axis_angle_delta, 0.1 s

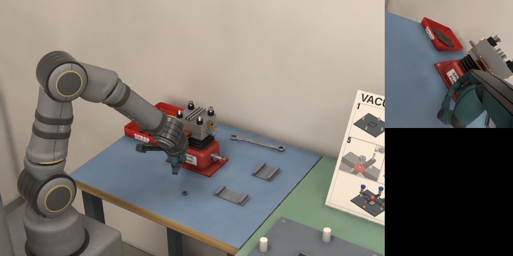R 432 -80 866, 0 0 -100, 93 36 0, 4, tips 14 27 90, 15 49 91, 5 38 54. Camera -676 -940 1847, 69 50 -52, 57 -82 -4

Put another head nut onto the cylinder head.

position: 0.8 0.4 7.2; rotation: 0.00 0.00 -1.00 6.3; gripper: 0.0; thumb: 0.0 0.3 -0.1; index: 0.0 -0.3 -0.2; middle: 0.0 0.0 0.0
